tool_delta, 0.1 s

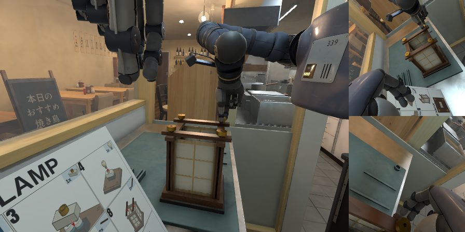R 154 141 557, 1 100 0, 36 0 93, 30, tips 15 24 125, 24 69 125, 6 69 125, -10 40 66, -21 39 59. L -31 -4 152, 0 100 0, -5 0 -100, 20, tips 15 -29 124, 24 -65 125, 6 -64 125, -10 -40 66, -21 -39 60. Base. Camera 380, 1 24 97, 100 -2 0

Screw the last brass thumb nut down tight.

R500500500500500500490t500506500i500495500m500495500r500500500l500500499 L500500500500500500501t500500500i500500500m500500500r500500499l501500499 B500500500
